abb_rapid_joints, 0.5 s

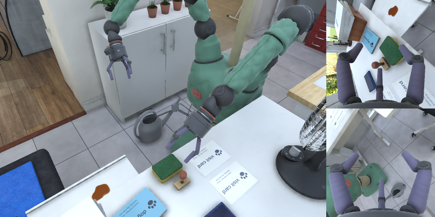R joints 18 15 21 95 38 52 62, 535 -189 841, 21 71 -67, 96 -30 -1, 102. L joints 12 -33 90 66 63 -2 64, 610 279 848, 82 0 -57, -29 -87 -41, 90. Torso joints 40. Camera 894 597 1462, -43 -57 -70, -80 60 0
T_ROB_R: MoveAbsJ [18.4,14.9,20.9,94.8,37.6,51.9,62.3], vmax, fine, tool0;
T_ROB_R: g_MoveTo 101.9;
T_ROB_L: MoveAbsJ [11.7,-32.7,89.5,66.4,63.3,-1.7,63.6], vmax, fine, tool0;
T_ROB_L: g_MoveTo 90.0;
Set_torso [39.8];

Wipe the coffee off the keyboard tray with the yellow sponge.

T_ROB_L: MoveAbsJ [12.4,-32.0,94.7,60.3,62.8,-1.1,63.7], vmax, fine, tool0;
